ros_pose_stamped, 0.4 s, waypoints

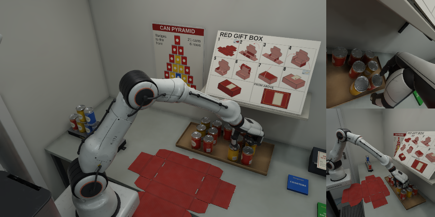R 615 -442 140, -1 2 -100, 71 -70 -2, 41, tips 22 23 177, 21 109 178, 9 62 105, -14 57 94, -30 55 85. Base. Camera -332 -517 1011, 72 38 -58, 42 -90 -6
pose: {position: {x: 0.6150, y: -0.4416, z: 0.1402}, orientation: {x: -0.923, y: -0.385, z: -0.001, w: 0.010}}
gripper: {position: 0.0408}
thumb: {thumb_x: 0.0216, thumb_y: 0.0235, thumb_z: 0.1767}
index: {index_x: 0.0214, index_y: 0.1093, index_z: 0.1778}
middle: {middle_x: 0.0089, middle_y: 0.0618, middle_z: 0.1050}
ring: {ring_x: -0.0139, ring_y: 0.0570, ring_z: 0.0938}
little: {little_x: -0.0304, little_y: 0.0554, little_z: 0.0850}
base: {forward: 0.0000, left: 0.0000, turn_left: 0.000}

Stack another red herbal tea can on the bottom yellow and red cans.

pose: {position: {x: 0.6327, y: -0.4664, z: 0.1277}, orientation: {x: -0.926, y: -0.377, z: 0.002, w: 0.000}}
gripper: {position: 0.0410}
thumb: {thumb_x: 0.0216, thumb_y: 0.0231, thumb_z: 0.1767}
index: {index_x: 0.0214, index_y: 0.1095, index_z: 0.1778}
middle: {middle_x: 0.0081, middle_y: 0.0618, middle_z: 0.1051}
ring: {ring_x: -0.0139, ring_y: 0.0570, ring_z: 0.0939}
little: {little_x: -0.0302, little_y: 0.0554, little_z: 0.0851}
